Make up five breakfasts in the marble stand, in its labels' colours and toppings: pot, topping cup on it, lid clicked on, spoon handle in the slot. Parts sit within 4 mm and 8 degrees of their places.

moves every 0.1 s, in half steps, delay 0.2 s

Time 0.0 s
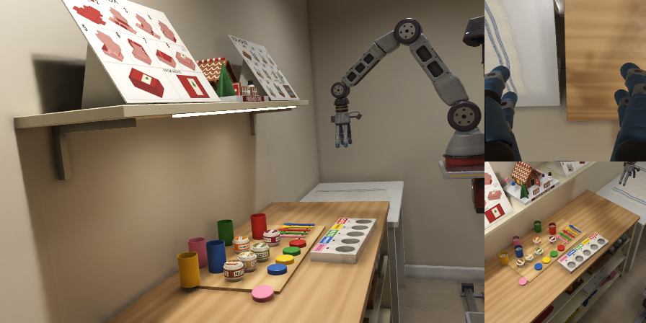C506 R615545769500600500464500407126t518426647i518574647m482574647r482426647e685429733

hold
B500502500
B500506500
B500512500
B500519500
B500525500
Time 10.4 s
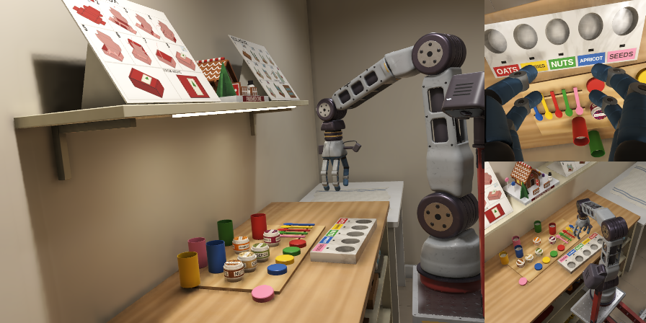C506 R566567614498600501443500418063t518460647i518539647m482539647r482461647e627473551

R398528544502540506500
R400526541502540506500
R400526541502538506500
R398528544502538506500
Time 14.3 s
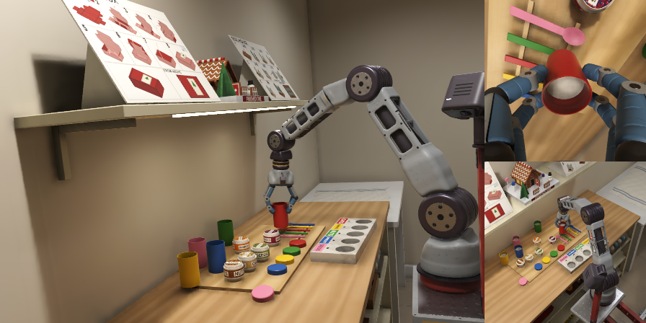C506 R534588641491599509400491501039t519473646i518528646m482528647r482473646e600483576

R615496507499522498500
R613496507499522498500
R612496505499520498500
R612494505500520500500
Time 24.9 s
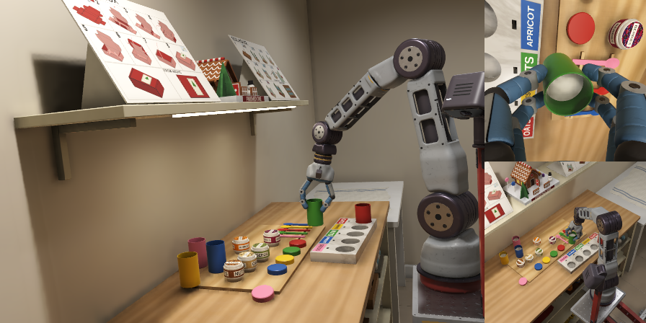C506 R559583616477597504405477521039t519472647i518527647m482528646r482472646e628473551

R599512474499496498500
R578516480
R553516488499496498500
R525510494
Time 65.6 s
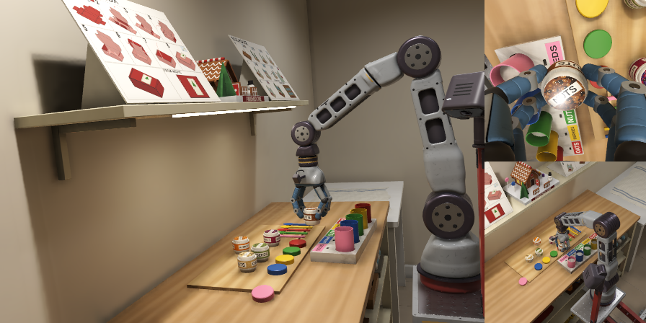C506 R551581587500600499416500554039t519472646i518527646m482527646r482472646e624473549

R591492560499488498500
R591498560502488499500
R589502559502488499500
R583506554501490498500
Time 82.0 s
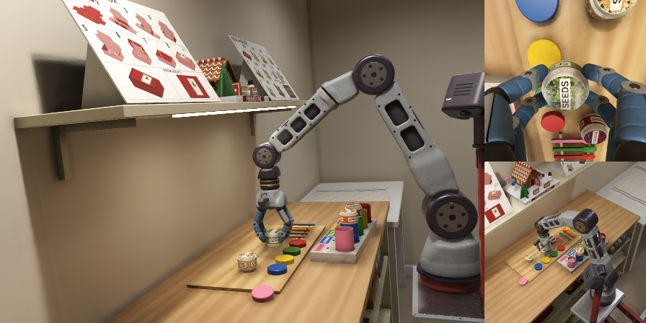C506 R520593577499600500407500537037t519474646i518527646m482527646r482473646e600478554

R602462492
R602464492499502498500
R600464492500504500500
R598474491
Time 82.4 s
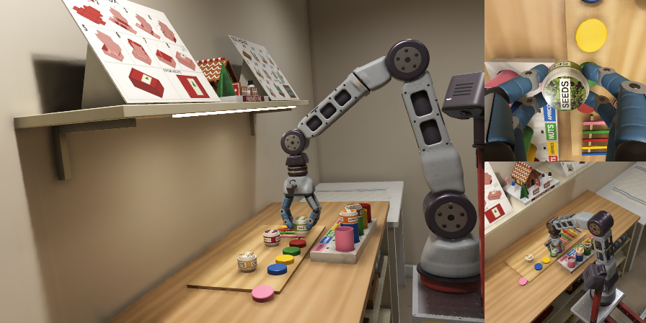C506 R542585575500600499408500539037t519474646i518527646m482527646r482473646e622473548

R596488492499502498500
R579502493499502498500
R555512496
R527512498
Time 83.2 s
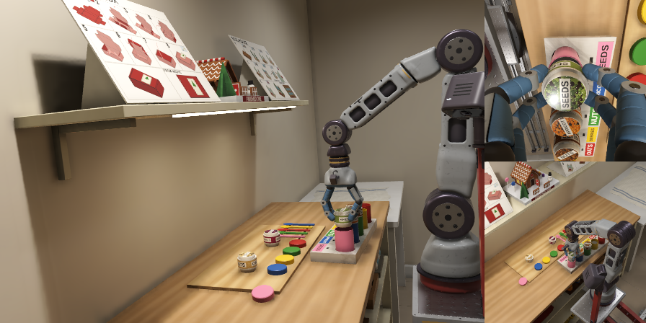C506 R568582573500600499409500541037t519474646i518527646m482527646r482473646e643473539

R498504501
R496508499
R498516499
R500522500
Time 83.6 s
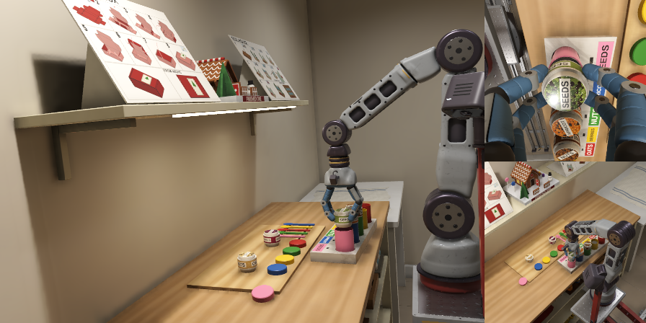C506 R567583573500600499409500541037t519474646i518527646m482527646r482473646e642473540

R500522500
R500516500
R500508500
hold
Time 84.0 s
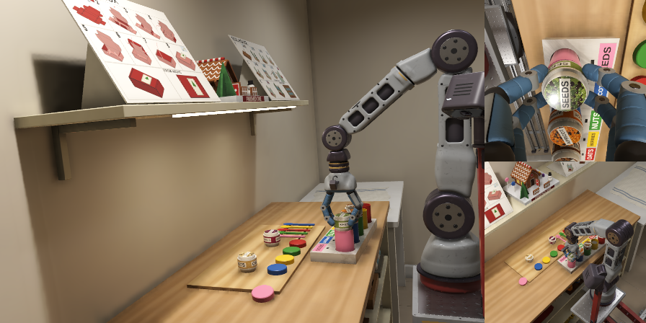C506 R567587573500600499409500541037t519474646i518527646m482527646r482473646e639473541

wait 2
Rt500504499i500494499m500494499r500506499
R500498500t500499500i500499500m500499500r500501500
Ri500501500m500501500r500499500
hold
Rt500499500i500501500m500501500r500499500
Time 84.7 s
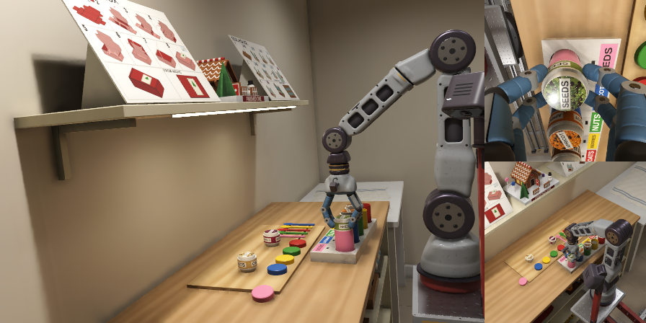C506 R567587573500600499409500541041t519472646i518529647m482529646r482471646e639473541

Ri500501500m500501500
Rt500495500i500505500m500505500r500495500
Rt500490500i500509500m500510500r500491500
Rt499488500i500511500m500512500r500488500
Rt499492500m500508500r500491500
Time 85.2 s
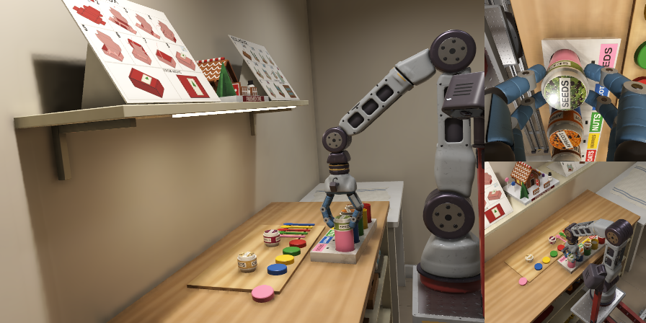C506 R567587573500600499409500541050t519467647i518533647m482533646r482467647e639473541

Rr500495500
R500490500t500499500
R500476500
R496462499
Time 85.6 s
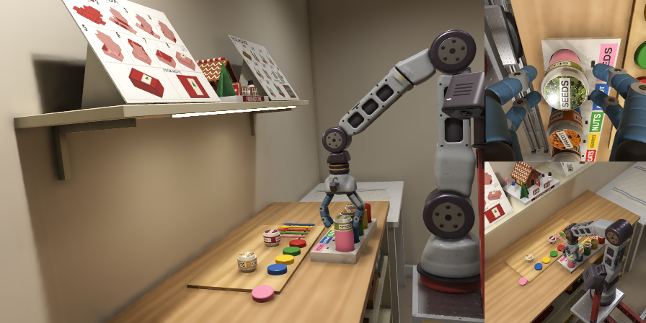C506 R567587573500600499409500541065t518459647i518541647m482541646r482459647e640473541

R491452499
R478456496
R462468493
R438484490499498498500
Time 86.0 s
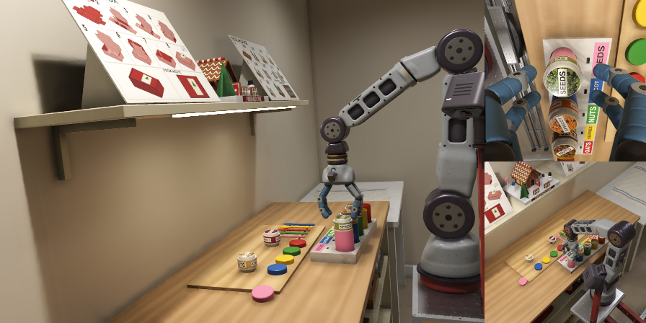C506 R564577572500600499409500541066t518459647i518541647m482541646r482459647e643473539

R416494486
R403506484500498500500
R400516482
R400524482501498502500
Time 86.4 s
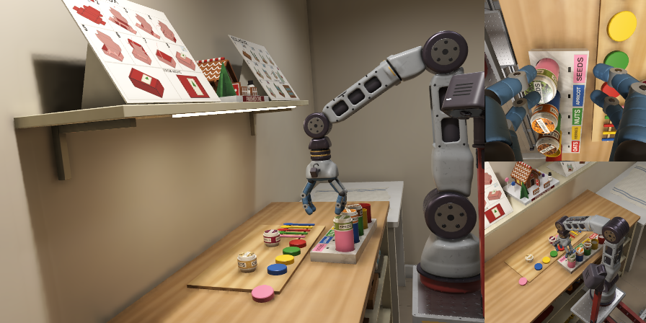C506 R549576570501600499408501540066t518459647i518541647m482541646r482459647e630472545

R400528482
R401530484501498502500
R401530484500496500500
R400530482
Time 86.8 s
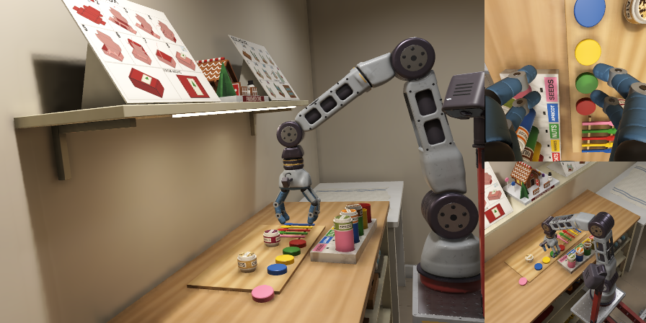C506 R528581566500600500408500539066t518459647i518541647m482541646r482459647e610475549

R402530482
R403530484499498502500
R403532484
R416532486501498502500
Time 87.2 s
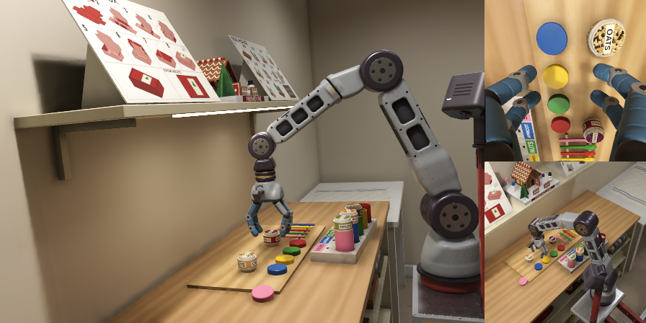C506 R504589562501600500407501537066t518459647i518541647m482541646r482459647e590482550

R436528490
R463518495
R484508496
hold
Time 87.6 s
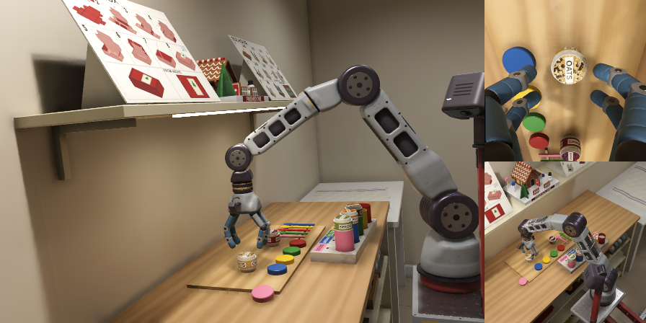C506 R493594560501600500407501537066t518459647i518541647m482541646r482459647e577489550

hold
R502504499m500499500
R501520498t500504500i500496500m500496500r500504500
R501536496500498500500t500505500i500495500m500495500r500505500
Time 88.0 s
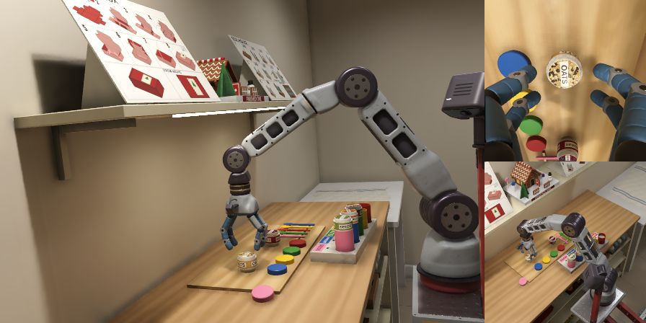C506 R493594559500600500407500537066t518459647i518541647m482541646r482459647e577489550

R501544498t500505500m500495500r500505500
R502540499t500505500i500495500m500495500r500505500
R500532500t500505500i500495500m500495500r500505500
R502524499t500505500i500495500m500495500r500505500
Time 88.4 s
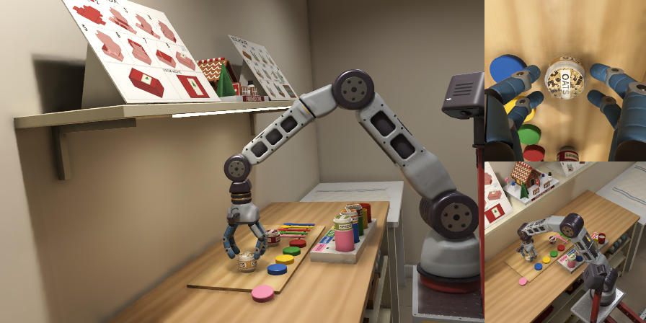C506 R493602559500600500407500536056t518464647i518536647m482536646r482464647e574491550

R500514500t500505500i500495500m500495500r500505500
Rt500505500i500495500m500495500r500505500
R500500500t500505500i500495500m500495500r500505500
Rt500505500i500495500m500495500r500505500
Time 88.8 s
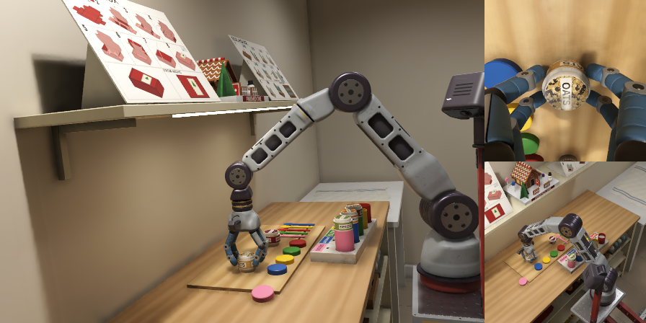C506 R493605559500600500407500536044t518470647i518531647m482530646r482469647e572492550

Rt500500499i500499500m500501500r500505500
Rt500503499i500496499m500497499r500503499
R500498500t500506498i500491498m500491498r500508498
R503482503t500510498i500485496m500485496r500512496
R511466509t500510498i500485496r500513497
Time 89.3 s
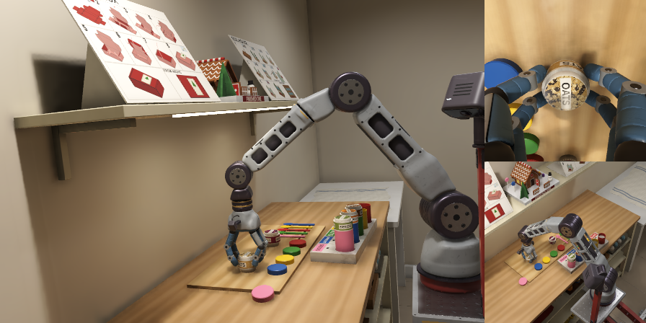C506 R493605559500600500407500536041t518472646i518529647m482529646r482472647e573492550

R528462523r500513497
R544466535
R565470549500502500500
R579472561
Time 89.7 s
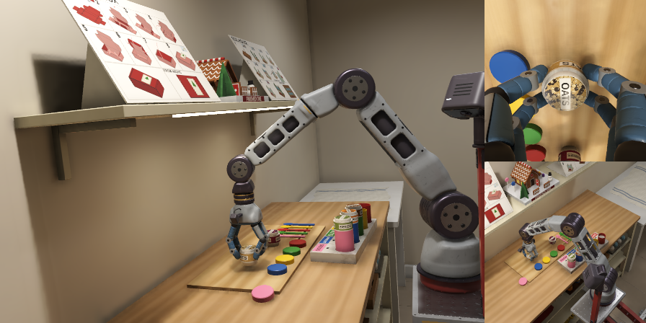C506 R497599562500600500407500536038t519473646i518528646m482527646r482473646e579488552

R586472568
R586474568499502498500
R586474568
R586474568
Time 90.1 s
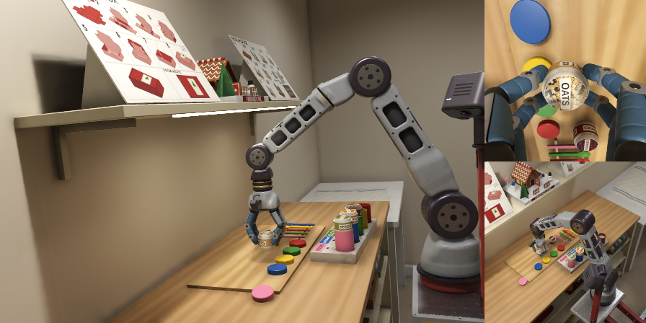C506 R513593575499600500407499537038t519473646i518528646m482527646r482474646e594481555

R585474566502502499500
R585474566
R586474568
R586474568499502498500
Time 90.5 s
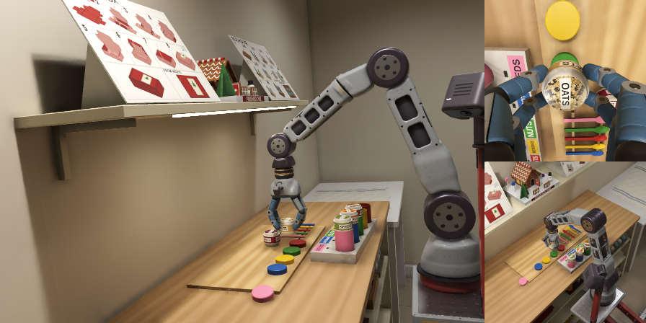C506 R534587591499600500408499538038t519473646i518528646m482527646r482474646e608476556

R584474569
R584474569
R585474566
R585476566500502500500
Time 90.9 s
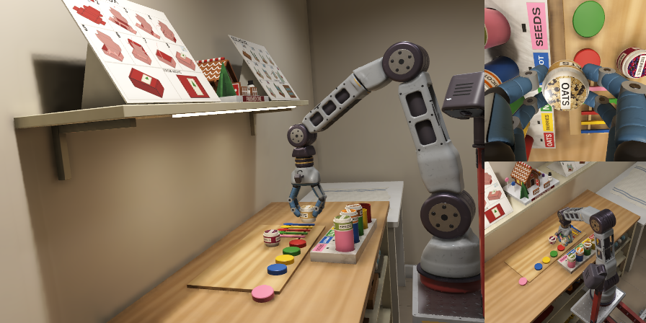C506 R549582604500600499408500539038t519473646i518528646m482527646r482474646e618474556

R586476568
R586478568
R584488569501502498500
R584500569
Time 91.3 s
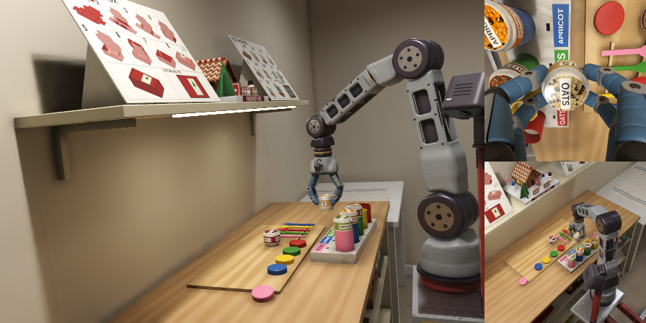C506 R567577619499600499408500540038t519473646i518528646m482527646r482474646e624473555

R586508568
R586512568502502499500
R584514569
R580516563
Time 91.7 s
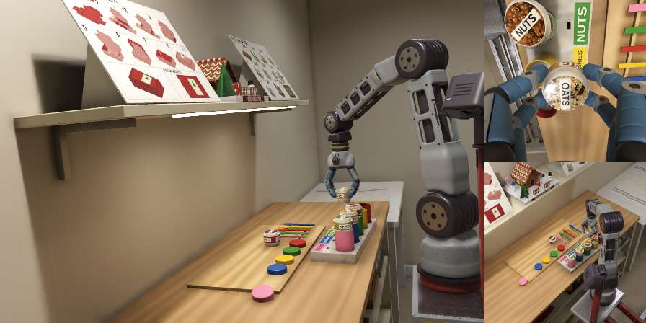C506 R586577633500600499409500541038t519473646i518528646m482527646r482474646e626474559

R561522548
R537522531
R515514514
hold
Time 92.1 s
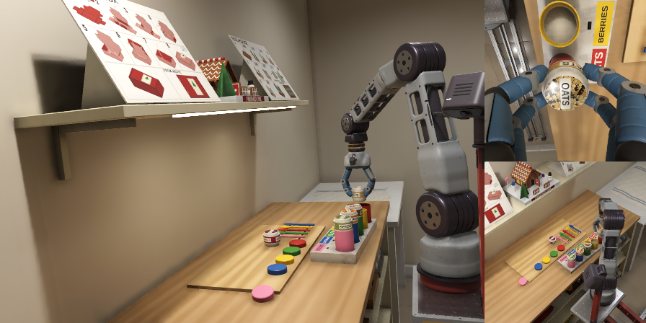C506 R600581645499600499409500541038t519473646i518528646m482527646r482474646e627475566

R500500500
hold
hold
R500504500
R502510499498500501500
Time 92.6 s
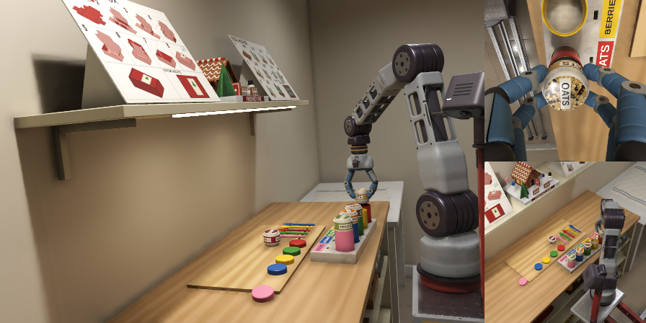C506 R601582646500600500409500541038t519473646i518528646m482527646r482474646e627475566

R502518499
R500522500
R499522498
R500516500
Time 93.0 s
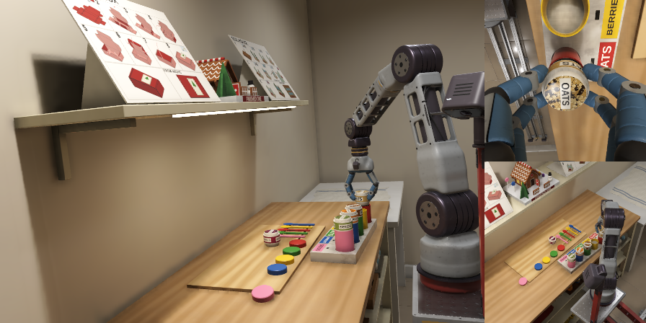C506 R602586646500600499409500541038t519473646i518528646m482527646r482474646e626476568

R500508500
hold
hold
Rt500505499i500493499m500494499r500506499
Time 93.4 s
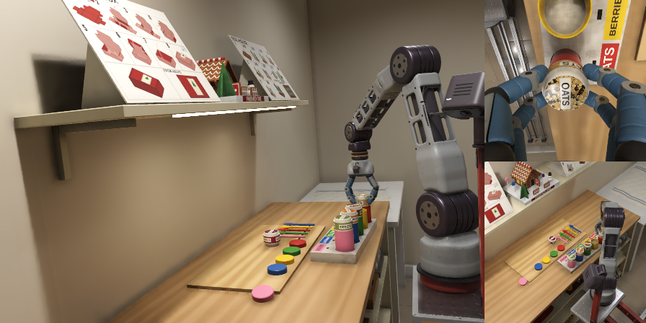C506 R602588646500600499409500541039t519473647i518528647m482528646r482473647e626476569

Rt500501500i500499500m500499500r500501500
Rt500499500i500501500m500501500r500499500
R500500500
Rt500499500i500501500m500501500r500499500
Rt500499500r500499500
Rt500495500i500505500m500505500r500495500
Rt500490500i500509500m500510500r500490500
Rt500488500i500512500m500513500r500487500
Rt500492500i500508500m500509500r500491500
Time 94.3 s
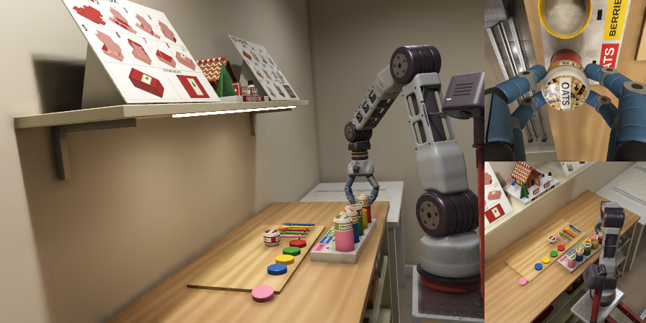C506 R602588646500600499409500541050t519467647i518533647m482533646r482468647e626476569

Rm500504500
R500490500
R500476500
R496460499
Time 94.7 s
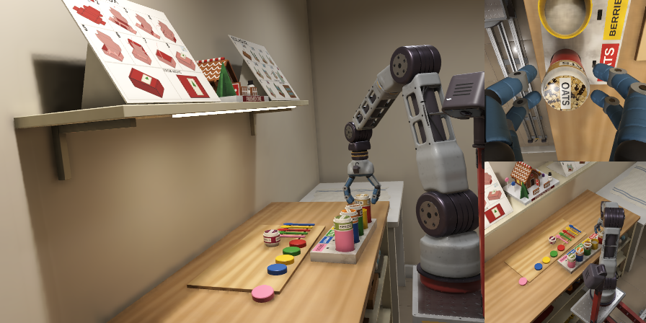C506 R602587646500600499409500541066t519459647i518541647m482541646r482459647e626476569

R491452497
R477454492
R460466485
R437482478
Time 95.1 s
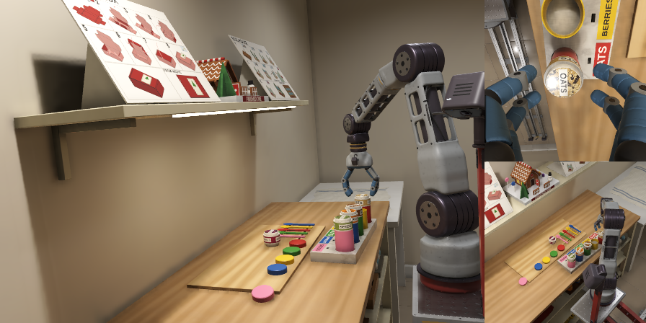C506 R599578645500600499409500541066t519459647i518541647m482541646r482459647e627475565

R416496471500498500500
R402508467
R399516464500498500500
R399520464
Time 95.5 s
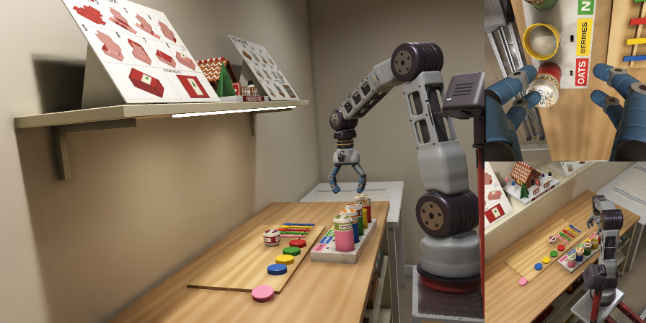C506 R583576639500600499409501540066t519459647i518541647m482541646r482459647e623475563

R397522464501498502500
R397526464501498502500
R399526464
R399526464501498502500
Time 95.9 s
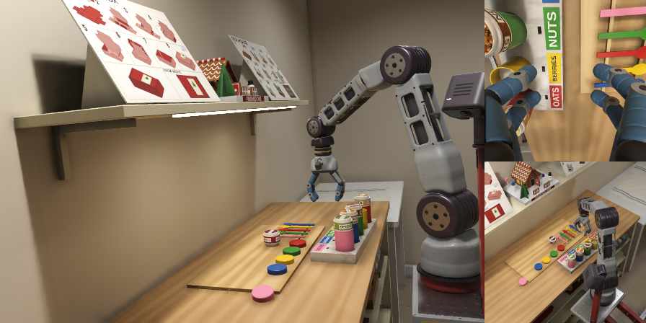C506 R561581631500600500408501539066t519459647i518541647m482541646r482459647e615477566

R399524464
R399524464500498500500
R398524466500498500500
R400524466501498502500
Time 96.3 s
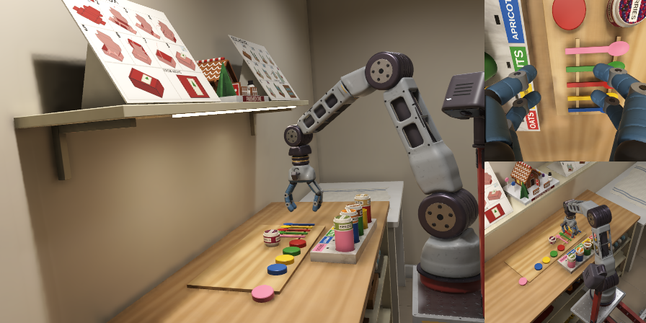C506 R537587622501600500407501538066t519459647i518541647m482541646r482459647e604480569

R400526466501498502500
R411526469501498502500
R432526477
R460516485501498502500
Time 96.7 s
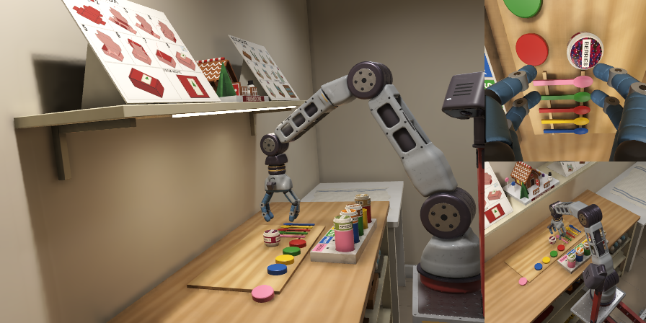C506 R519592616501600501407500537066t519459647i518541647m482541646r482459647e590486571

hold
R498500499
hold
hold
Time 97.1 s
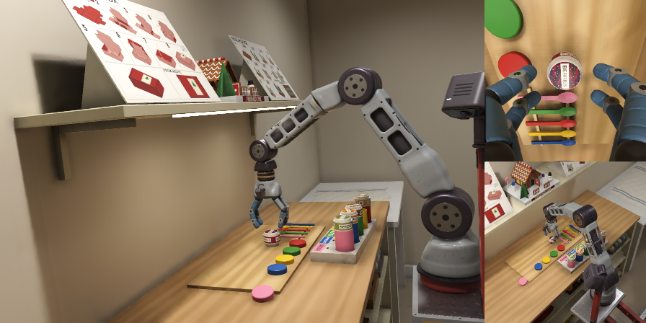C506 R514594614500600501407500536066t519459647i518541647m482541646r482459647e586488571

R500518500t500504500i500497500m500496500r500503500
R500538500t500505500i500495500m500495500r500505500
R500546500t500505500m500495500
R500540500t500505500i500495500m500495500r500505500
R500534500t500505500i500495500m500495500r500505500
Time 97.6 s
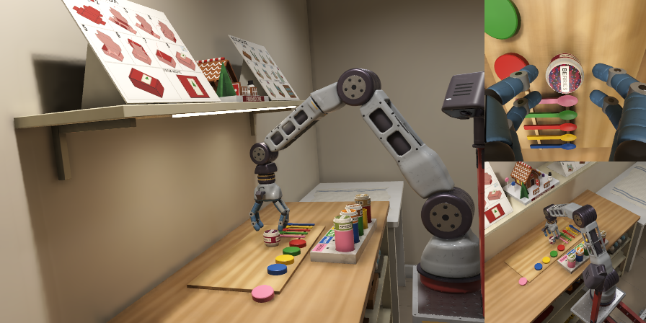C506 R514600614500600501407500536058t519463647i518538647m482537646r482463647e584489573

R500526500t500505500i500495500m500495500r500505500
Rt500505500i500495500m500495500r500505500
Rt500506500i500495500m500495500r500505500
R500500500t500506500i500494500m500495500r500505500
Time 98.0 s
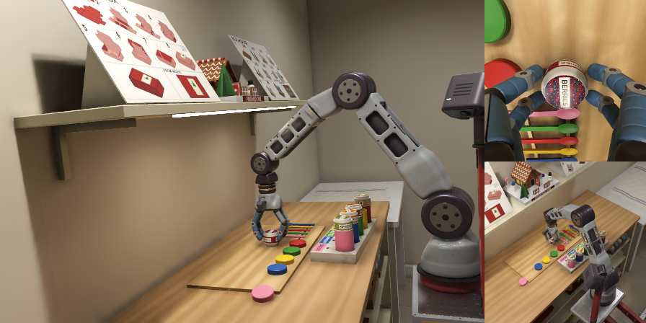C506 R514605614500600501407500536048t519468647i518533647m482533646r482467647e582491574

Rt500506500i500494500m500495500r500505500
Rt500500499i500499500m500501500r500505500
Rt500504499i500495499m500496499r500504499
R502498499t500507498i500490497m500490498r500509498
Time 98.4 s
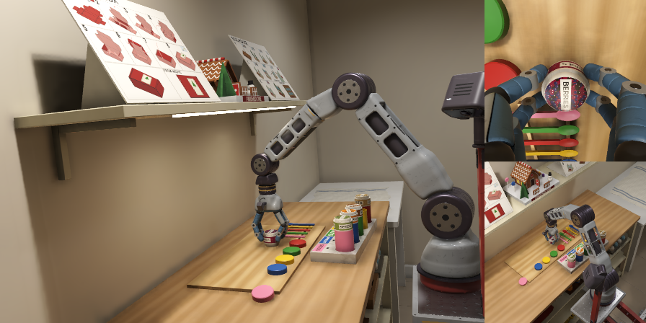C506 R514605614500600501407499536040t519473647i518529647m482530647r482471647e582491574

R506482500t500511497i500484495m500484496r500513496
R513466502r500513496
R531458507i500486496m500487496
R553458509500502500500i500487497m500488497
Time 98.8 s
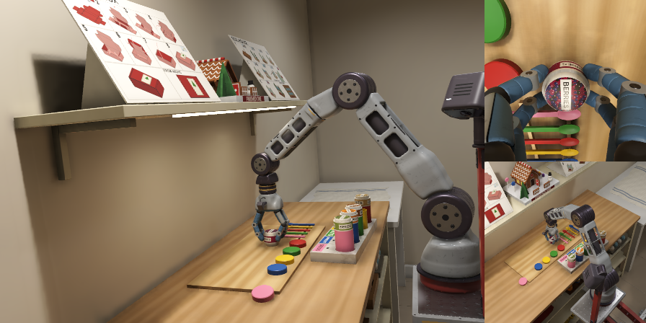C506 R515603614500600501407499536037t519474647i518527646m482528646r482473647e585489573

R575456513
R588460515500502500500
R597460516t500506498i500491498m500492498r500508498
R598462514498502499500t500507498i500490498m500491498r500509498
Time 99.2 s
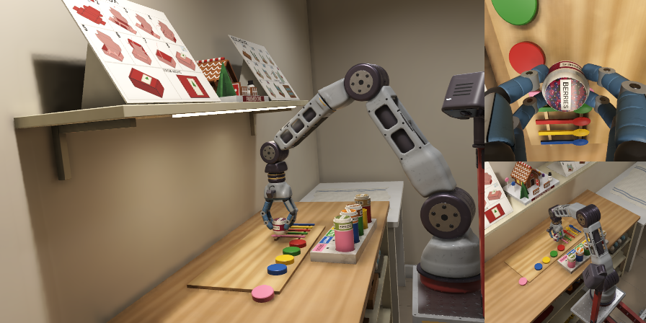C506 R527594616499600501407499537037t519474646i518527646m482528646r482473646e597482570

R598460514499502498500
R597462516499504498500t499508498i500489497m500489498r500510497
R597460516t499509498i500487497m500488497r500512497
R597462516m500487497r500513497
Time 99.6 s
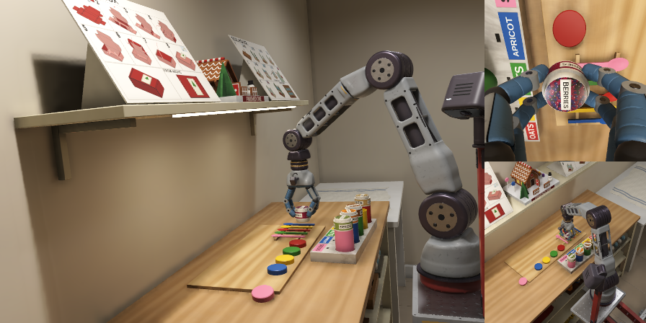C506 R548586620499600501408499538037t519474646i518528646m482528646r482473646e612477564

R598460514500502500500
R596464514r500512497
R595470515499502498500
R588482515
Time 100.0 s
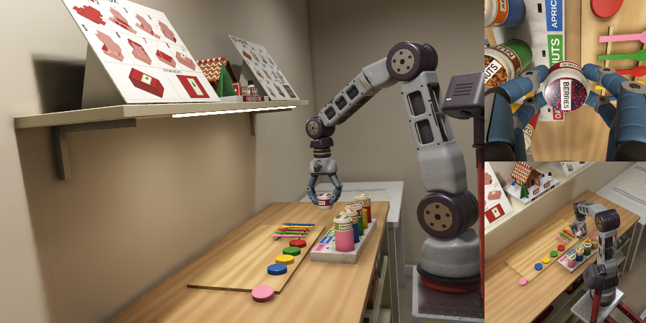C506 R569578623499600500408499540037t518474646i518527646m482528646r482473646e624474556

R581506513501502498500
R571528512
R553538509499502498500
R535536504
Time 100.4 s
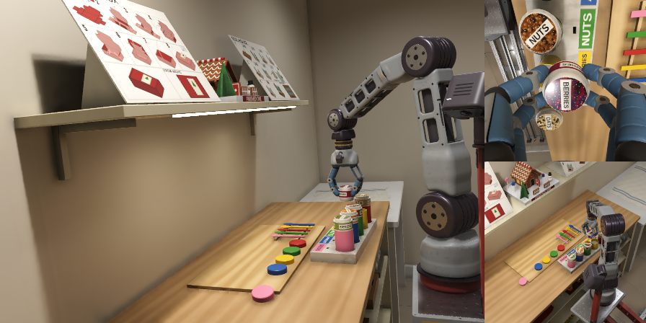C506 R587576626499600500409499541037t518474646i518527646m482528646r482473646e629473552

R515524502
R504508501
hold
hold
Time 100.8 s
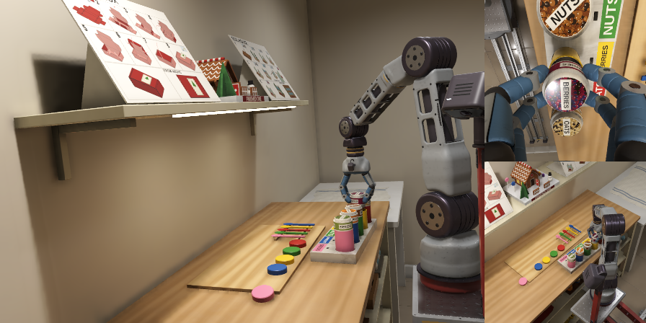C506 R593582627500600500409500542037t518474646i518527646m482528646r482473646e629473553

R499504498502500499500
R499510498
R499516498
R500522500
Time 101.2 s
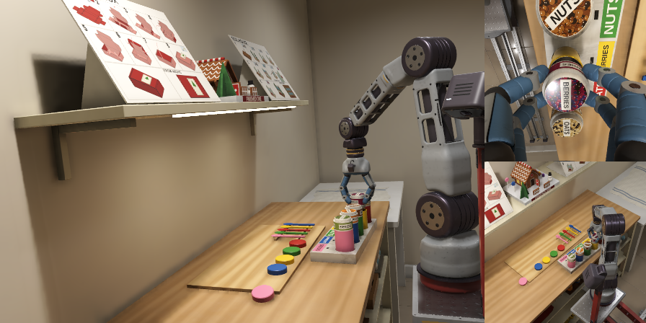C506 R593583627500600501409500542037t518474646i518527646m482528646r482473646e629473553

R500522500
R500516500
R500508500
R500502500501500502500
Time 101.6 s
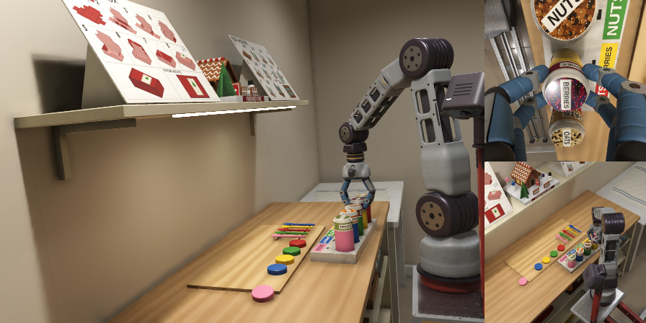C506 R593587627500600501409500542037t518474646i518527646m482528646r482473646e628473556

R500500500
hold
Rt500507498i500490498m500490498r500509498
Rt500502499i500497499m500497499r500503499
